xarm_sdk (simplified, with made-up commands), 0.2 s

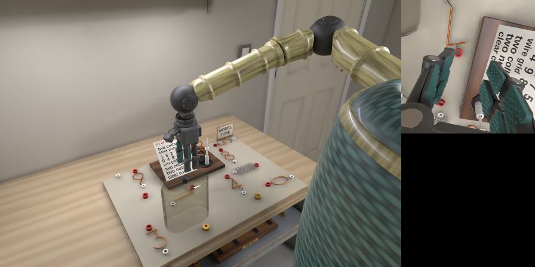R 623 189 119, 0 0 -100, 99 12 0, 47. Base. Camera -105 398 648, 82 -29 -49, -34 -94 -2
arm.set_servo_cartesian([623.0, 188.9, 119.0, 179.8, 0.2, 97.1])
arm.set_gripper_position(355)
base.move(0.0, 0.0, 0.0)

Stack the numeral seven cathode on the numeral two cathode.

arm.set_servo_cartesian([597.3, 207.0, 80.9, 179.8, 0.2, 114.1])
base.move(-0.1, 0.0, 0.0)
